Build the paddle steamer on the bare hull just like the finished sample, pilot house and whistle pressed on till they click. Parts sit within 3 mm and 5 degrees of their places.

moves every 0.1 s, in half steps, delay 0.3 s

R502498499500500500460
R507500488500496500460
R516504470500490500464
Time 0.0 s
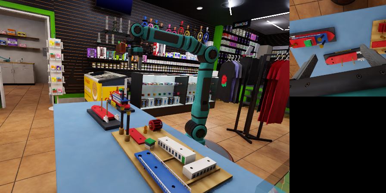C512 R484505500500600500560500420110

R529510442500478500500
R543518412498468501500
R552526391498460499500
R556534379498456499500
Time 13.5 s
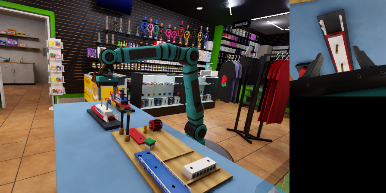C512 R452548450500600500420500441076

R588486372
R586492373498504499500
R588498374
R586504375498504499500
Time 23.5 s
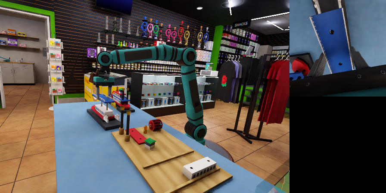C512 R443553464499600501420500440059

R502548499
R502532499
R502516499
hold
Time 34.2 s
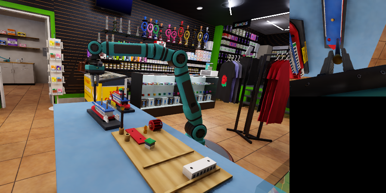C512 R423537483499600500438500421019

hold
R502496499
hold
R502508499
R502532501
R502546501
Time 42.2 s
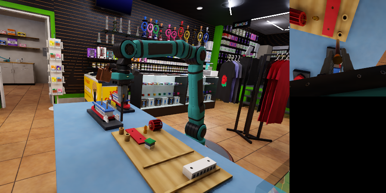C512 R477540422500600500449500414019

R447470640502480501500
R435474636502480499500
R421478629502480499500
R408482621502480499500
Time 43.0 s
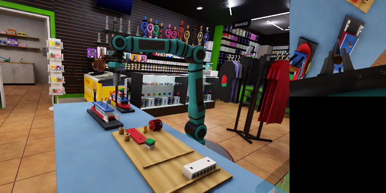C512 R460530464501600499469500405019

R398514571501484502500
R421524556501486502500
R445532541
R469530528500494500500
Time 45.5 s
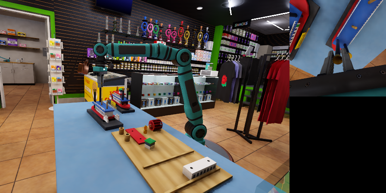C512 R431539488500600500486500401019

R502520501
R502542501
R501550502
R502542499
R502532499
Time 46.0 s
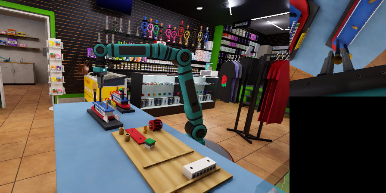C512 R431540488500600500486500401019

R504524499
R502516499
hold
hold
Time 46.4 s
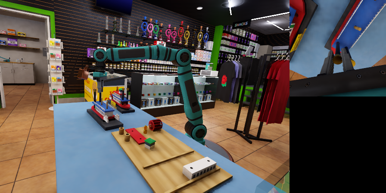C512 R430547489500600500486500401019

hold
hold
R502498501500500500535
hold
hold
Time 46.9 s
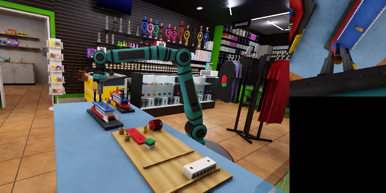C512 R430550488500600500486500401019

hold
R504484499
R504464499
R505444496
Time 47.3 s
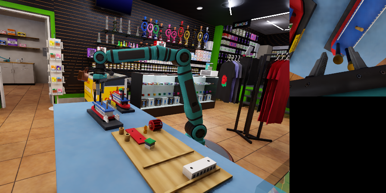C512 R430550489501600500486500401054

R508434493
R523438479501496502500
R545450454500492500500
R570466427500488500500
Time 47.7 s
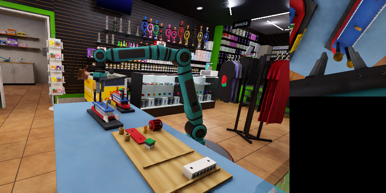C512 R431546489500600500486500401054

R588480410500486500500
R598492401500486500500
R601500396500484500500
R603504395500484500500
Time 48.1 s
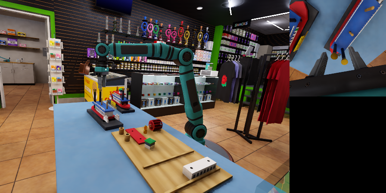C512 R436538483500600500489500401054

R604508393500484500500
R604510393498484501500
R604512393498484501500
R603514395498484501500
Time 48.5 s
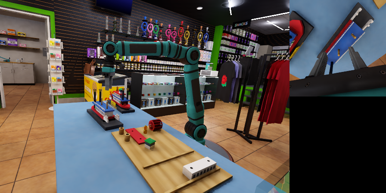C512 R451538467500600501498501400054

R603516395499486498500
R603518395499486498500
R603518395499484498500
R603520395498484501500
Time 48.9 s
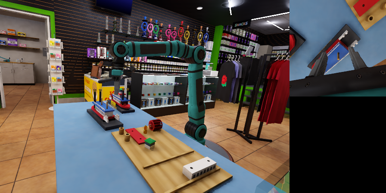C512 R467540450499600500507500400054

R603520395498484501500
R601520396498484501500
R601522396499484498500
R601524396499484498500
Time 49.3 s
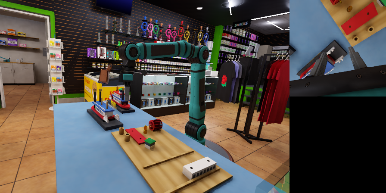C512 R483543433500600501515501401054

R601526396499486498500
R601526396498486499500
R601526396498486501500
R599528396498484501500
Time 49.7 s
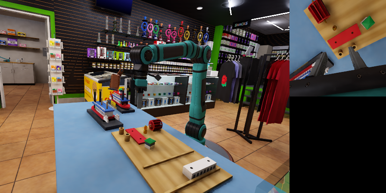C512 R499547416500600501524501403054

R599530396500484500500
R599532398499484498500
R599532396499484498500
R599534398498484499500
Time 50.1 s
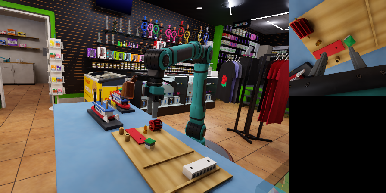C512 R515551400499600501531501405054

R597536399498484499500
R596540401498486499500
R594542402499486498500
R586544408499488498500
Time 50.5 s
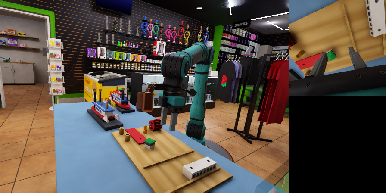C512 R530557383499600501540501408054

R575544422498488501500
R559542439498490501500
R544540458
R529534471499496498500
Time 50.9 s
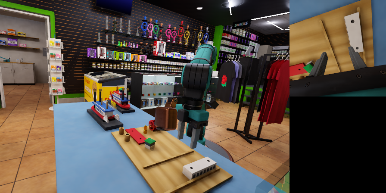C512 R545564367500600501547501412054

hold
hold
hold
hold
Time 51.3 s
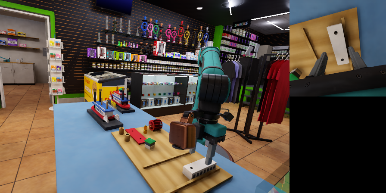C512 R553571359499600501551501414054

hold
hold
R499498504
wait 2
R499496504
hold
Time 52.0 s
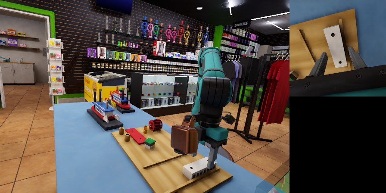C512 R554572358500600501551500414054

hold
R501510502
R502522501
R502532501
R501530504
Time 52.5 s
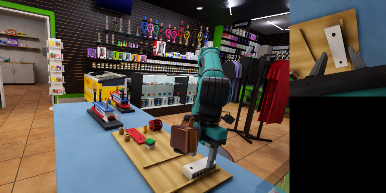C512 R554572358500600501551500414054

R501520504498502501500
hold
hold
R501498502500500500500
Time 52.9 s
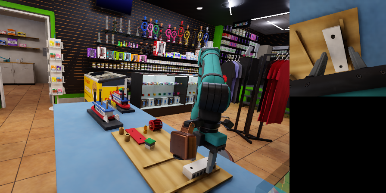C512 R554577358500600501551501414054

hold
hold
R501498502500500500472
hold
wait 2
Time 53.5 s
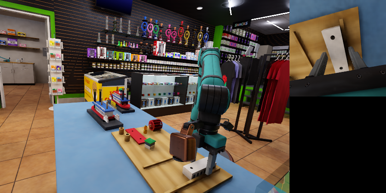C512 R554578358500600500551500414054

R495490506500498500500
R489476514500496500500
R471460529500488500500
R447446553498476501500
R424442574498466501500
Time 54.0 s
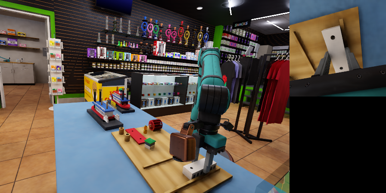C512 R554578358500600500551500414037

R408442591500460500500
R401446598500456500500
R398448601500456500500
R398452601501454502500
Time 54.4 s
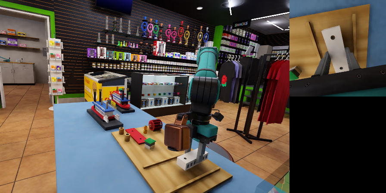C512 R547571364500600500560500420037

R397454603501454502500
R397456603501454502500
R395458604500454500500
R395458604500454500500
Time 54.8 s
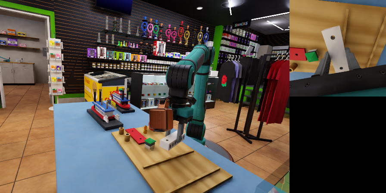C512 R531563380500600499577499436037

R395460604500454500500
R395462604501454502500
R393464604501454502500
R393464604501454502500
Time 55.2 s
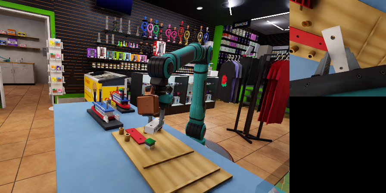C512 R515557396500600499591499458037

R393466604502452501500
R395468604502452501500
R395468604502452501500
R393470604500454500500
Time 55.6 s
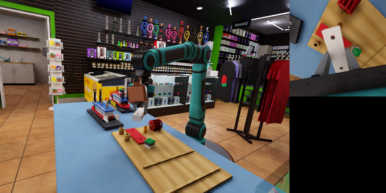C512 R498552412500600499598499483037

R393472604500454500500
R393474604500454500500
R393476604501452502500
R393480604501452502500
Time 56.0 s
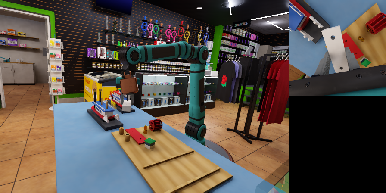C512 R481547428500600499600500509037

R395484604502454501500
R403490595502458501500
R413500586502462501500
R430508568501468502500
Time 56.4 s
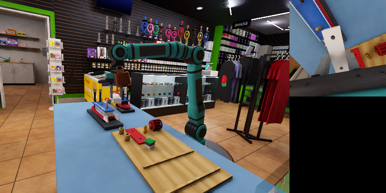C512 R464543444501600499594500535037

R449518552501476502500
R466520533500484500500
hold
hold
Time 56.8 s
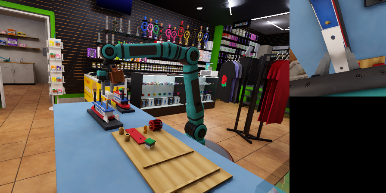C512 R449543458501600499584500555037

R501500502
hold
hold
hold
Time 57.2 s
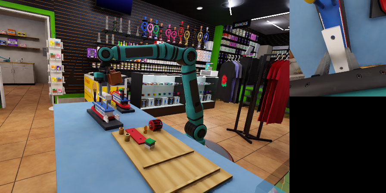C512 R444546463501600499580500560037

hold
R503498497
R505498496
hold
R504496499
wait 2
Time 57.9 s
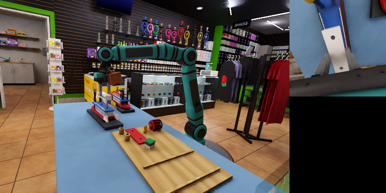C512 R445546462501600499580500560037

R502504499
R502512499501500502500
R502518499
R502522499
R502530499
R502540499
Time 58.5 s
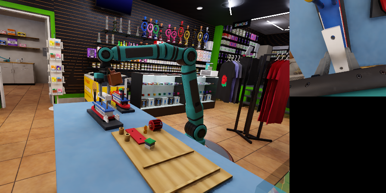C512 R445547462501600499580500560037

R502548499
R504548499
R502540499
R504528499
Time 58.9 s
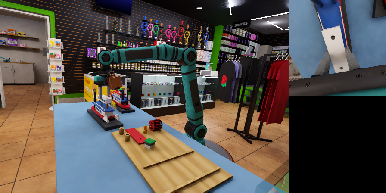C512 R445552462500600500580500560037

R502514501
R502504501500500500500
R502500501
hold
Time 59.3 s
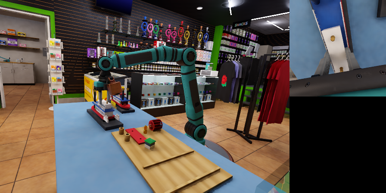C512 R445559462500600500580500560037

hold
R502500499500500500524
hold
hold
hold
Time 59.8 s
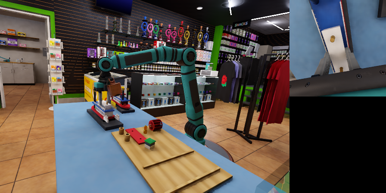C512 R445560462500600500580500560047

R504486499
R504472499
R514458490
R531452472500502500500
R556456450500504500500
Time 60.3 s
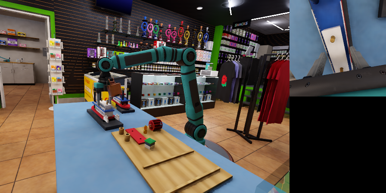C512 R445560462500600500580500560061

R579466427500506500500
R596478414500506500500
R604490405500506500500
R607500402500506500500
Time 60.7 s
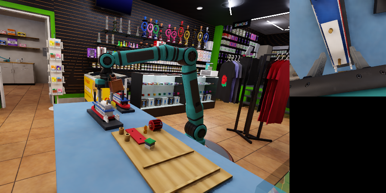C512 R448554459500600500580500560061

R607504402500506500500
R607512402498506501500
R605518403498506501500
R605524405498506499500
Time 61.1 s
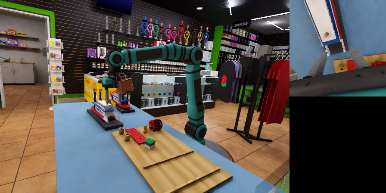C512 R463552445500600500582500557061

R604532405499506498500
R596546414499506498500
R584558423
R563570444498504501500
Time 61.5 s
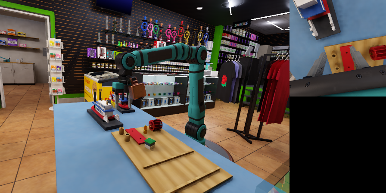C512 R480554429499600500584500554061

R538578466
R519578486
R507570496
R502552501
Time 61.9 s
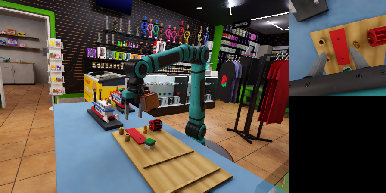C512 R494563416500600501586500551061

hold
R501512502
hold
hold
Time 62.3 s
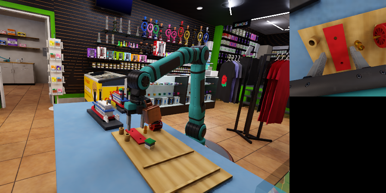C512 R496574414500600500586500551061

hold
hold
hold
R501496502
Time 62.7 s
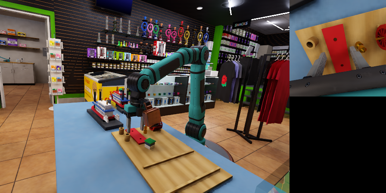C512 R496576414500600500586500551061

hold
hold
R501508502
R501518502
R502526501
R502526501500498500500
R502518501
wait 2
